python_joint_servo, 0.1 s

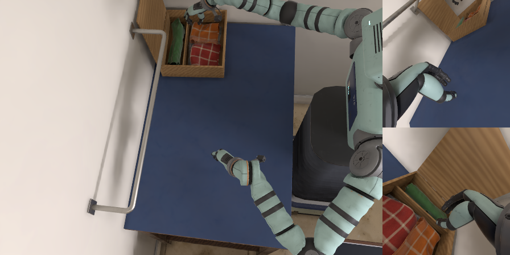R joints 54 41 -3 73 62 -93 33, 670 -372 180, 7 -5 -100, 100 1 7, 22, tips 12 22 104, 18 56 105, 3 57 105. L joints 42 65 -37 119 73 -63 40, 500 191 122, 11 -8 -99, -81 57 -14, 24, tips 13 -21 105, 18 -58 105, 3 -58 105. Torso joints 227. Base. Camera 455 568 1364, 13 -37 -92, -99 -13 -9
right.servo_j([0.949, 0.713, -0.060, 1.269, 1.081, -1.621, 0.569])
right.gripper.move(0.022)
right.move_thumb(0.012, 0.022, 0.104)
right.move_index(0.018, 0.056, 0.105)
right.move_middle(0.003, 0.057, 0.105)
left.servo_j([0.727, 1.135, -0.642, 2.072, 1.269, -1.096, 0.699])
left.gripper.move(0.024)
left.move_thumb(0.013, -0.021, 0.105)
left.move_index(0.018, -0.058, 0.105)
left.move_middle(0.003, -0.058, 0.105)
torso.move(0.227)
base.move(0.000, 0.000, 0.000)

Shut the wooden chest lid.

right.servo_j([0.928, 0.718, -0.036, 1.357, 1.041, -1.536, 0.569])
right.move_thumb(0.013, 0.022, 0.104)
right.move_index(0.017, 0.056, 0.105)
left.gripper.move(0.025)
